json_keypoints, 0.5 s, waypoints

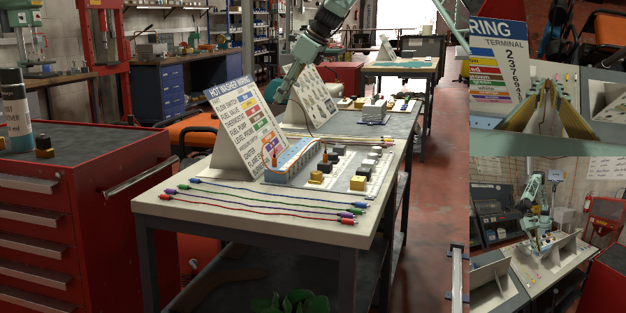R 797 -681 1040, 54 -1 -84, -1 -100 1, 14. Base. Camera 231 980 1315, 40 -87 -28, -91 -41 -3
{"arm": {"points": [732.6, -680.3, 1141.2, 797.1, -664.5, 1039.8, 796.9, -698.0, 1040.0]}, "base": [0.0, 0.0, 0.000]}

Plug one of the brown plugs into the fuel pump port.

{"arm": {"points": [640.4, -595.9, 1174.4, 634.1, -586.2, 1054.6, 633.9, -606.2, 1054.6]}, "base": [0.0, -0.2, 0.000]}
